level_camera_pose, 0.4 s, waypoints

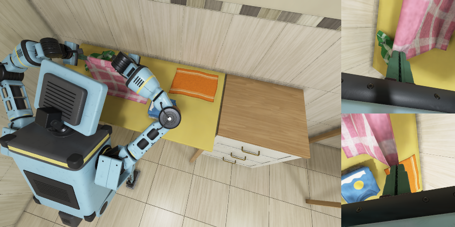R -175 659 591, 16 81 57, 21 -59 78, 2. L -511 662 680, 16 81 56, -22 58 -79, 1. Base. Camera 1787, 0 90 43, 100 1 0
R456665398516581557521441578002 L372665420516581556478558421001 B500500500

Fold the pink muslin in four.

R459673407516581556522441578000 L375674429515582556478558421000
